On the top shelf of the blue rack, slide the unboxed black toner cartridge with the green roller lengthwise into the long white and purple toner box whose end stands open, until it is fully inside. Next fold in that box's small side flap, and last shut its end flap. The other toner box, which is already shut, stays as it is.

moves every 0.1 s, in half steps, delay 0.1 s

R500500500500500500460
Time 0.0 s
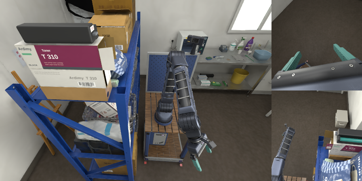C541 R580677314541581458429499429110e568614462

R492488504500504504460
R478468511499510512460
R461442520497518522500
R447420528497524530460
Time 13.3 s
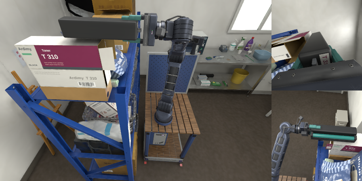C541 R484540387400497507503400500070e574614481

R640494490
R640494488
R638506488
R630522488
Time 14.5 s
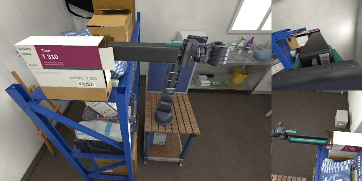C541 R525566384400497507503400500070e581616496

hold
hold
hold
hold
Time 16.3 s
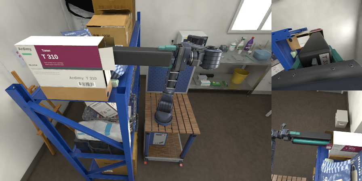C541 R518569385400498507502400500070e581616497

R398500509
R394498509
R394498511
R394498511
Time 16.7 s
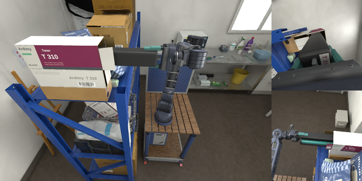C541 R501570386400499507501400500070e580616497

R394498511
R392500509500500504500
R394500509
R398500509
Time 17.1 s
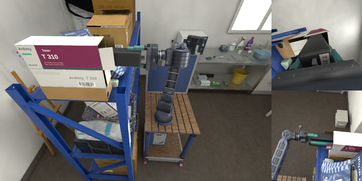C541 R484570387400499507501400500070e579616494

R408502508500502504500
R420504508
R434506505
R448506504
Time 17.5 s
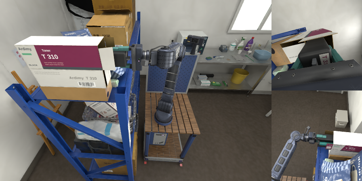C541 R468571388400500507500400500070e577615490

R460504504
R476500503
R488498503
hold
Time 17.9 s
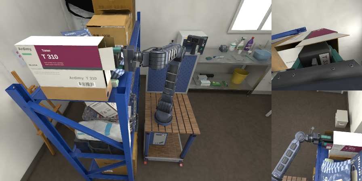C541 R460573389400500507500400500070e576614488

R500496500502500504500
hold
hold
R500496500500500504500
R500498500500500498516
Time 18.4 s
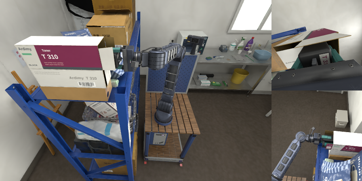C541 R460573389400500507500400500070e576614488

hold
hold
hold
hold
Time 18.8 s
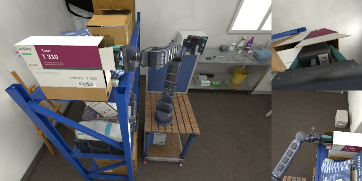C541 R460573389400501507499400500086e575614488

hold
R512500499
R534500496
R556500496500500502500
R570500495
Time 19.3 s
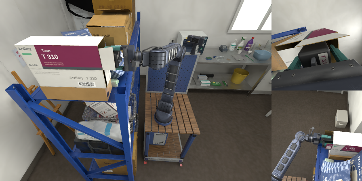C541 R462573389400501507499400500086e576614488

R570500497
R562500495
R544500496
R526500497
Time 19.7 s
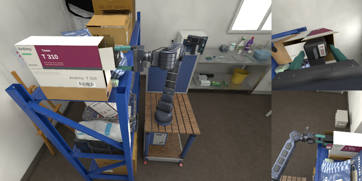C541 R473573388400500507500400500086e578615492

hold
hold
hold
hold
hold
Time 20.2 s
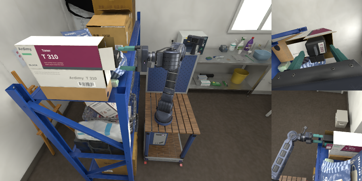C541 R476573388400500507500400500086e578615493

R500500500
R500502500
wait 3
R500500500500500500460
R500500500500500500460
R500500500500500500460
hold
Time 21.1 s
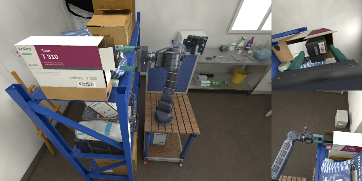C541 R476573388400500507500400500086e578615493

R500500500500500500460
R500498500500500500460
R500498500500500500460
R500500500500500500460
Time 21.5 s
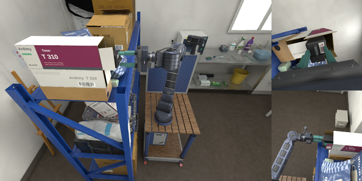C541 R476573388400500507500400500046e578615493

R500500500500500500473
hold
R498496500
R488492501
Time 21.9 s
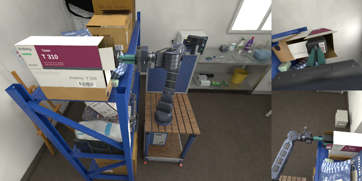C541 R476573388400500507500400500008e578615493

R474488503
R456488504
R444492506
R436496507
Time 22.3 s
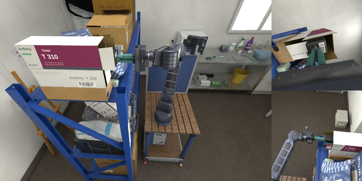C541 R472572388400501507499400500008e578615491

R434496507
R434496507
R436496507
R440500505
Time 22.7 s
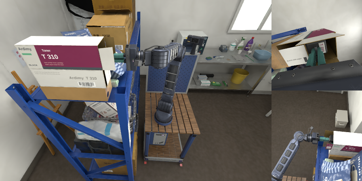C541 R462572389400501507499400500008e576614488

R444504504
R454506504
R462506506
R476504503
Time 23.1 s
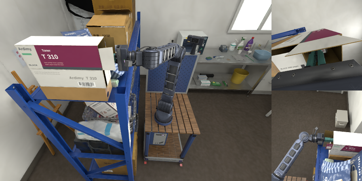C541 R452572389400500507500400500008e574614485

hold
hold
hold
R498500500500500500520
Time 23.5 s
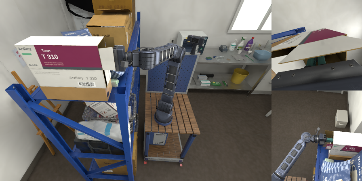C541 R449573390400500507500400500008e573614484

hold
hold
hold
R500500500
hold
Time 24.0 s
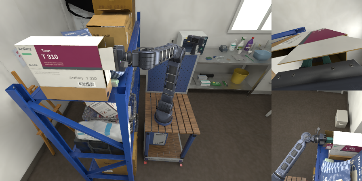C541 R449573390400500507500400500028e573614484

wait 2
R528498497500500496500
R558496495500500490500
R592494490499498482500
R608494487499494472500
R609494481498492464500
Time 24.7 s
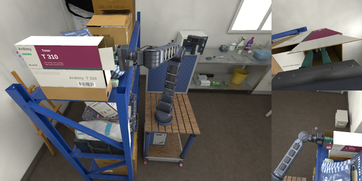C541 R456573389400504507496400500028e574614486

R599494478498488458500
R579496466498486454500
R562496455500486452500
R539496436502486452500
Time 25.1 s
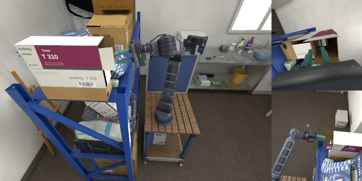C541 R473572386403526501474403500028e574614487

R519496423502486454500
R495496428502486456500
R479496443502486458500
R463494472502488462500
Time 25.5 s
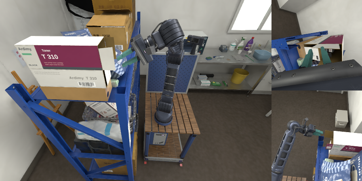C541 R478571374414551494449414496028e568613472

R454494496502490466500
R461494530503494472500
R476496555503496478500
R485496573
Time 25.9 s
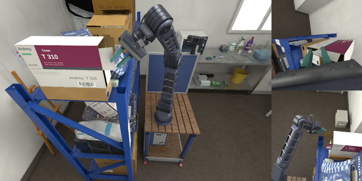C541 R471570372427568491433426491028e561614458

R483498577
R471500569500500498500
R462500556
R458500538
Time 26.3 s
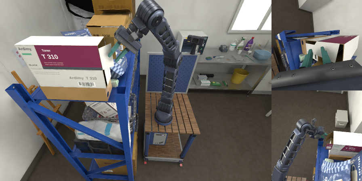C541 R468570384431572490429430490028e562614463

R463498526
R476500511
hold
hold
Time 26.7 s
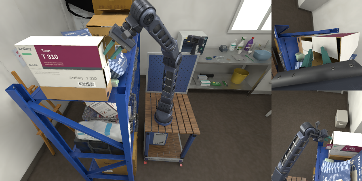C541 R462570389431572490429431490028e561614464

R496500502
hold
hold
R524500507
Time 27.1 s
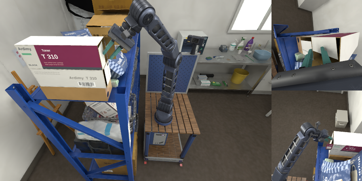C541 R462570389431572490429431490027e561614464

R553500516
R582498536
R591498558
R574500589
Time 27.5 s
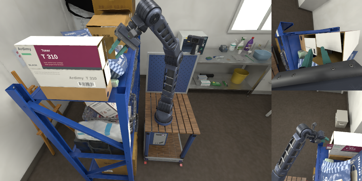C541 R470570392431572490429430490028e565613469

R543500610
R492500596
R457500564
R446502508
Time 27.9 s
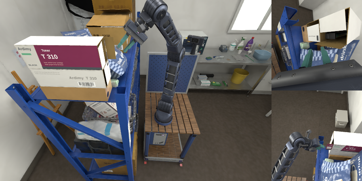C541 R476570408431572490429430490028e573614485

R458500466
R463500442
R461498440
R456500454
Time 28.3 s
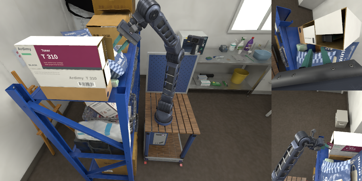C541 R468570404431572491429431490028e570614479

R461500470
R471500485
hold
hold
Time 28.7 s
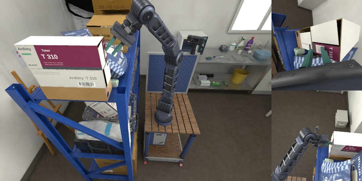C541 R462570399431572491429431490028e565613471

hold
hold
R522498505
R551494512
R587490520
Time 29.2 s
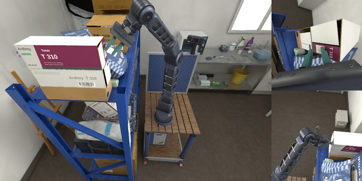C541 R463570399431572491429431490028e565613471

R609488525
R619488525
R615488527
R595490522
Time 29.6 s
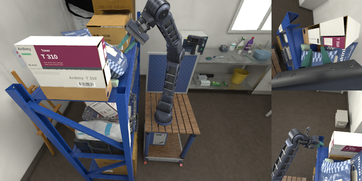C541 R481568403431572490429430490028e571614481

R571494517e514504537
R542496510
hold
hold
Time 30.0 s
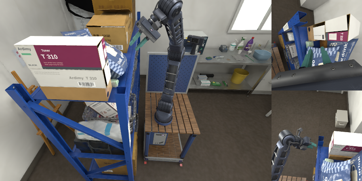C541 R492567406431572490429430490028e574614488

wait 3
R500500500500500500540
R500500500500500500540
R500500500500500500540
R500500500500500500540
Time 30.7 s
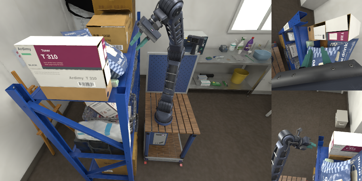C541 R492567406431572491429430490029e574614489

R500500500500500500540
R500500500500500500540
R500500500500500500540
R500500500500500500528
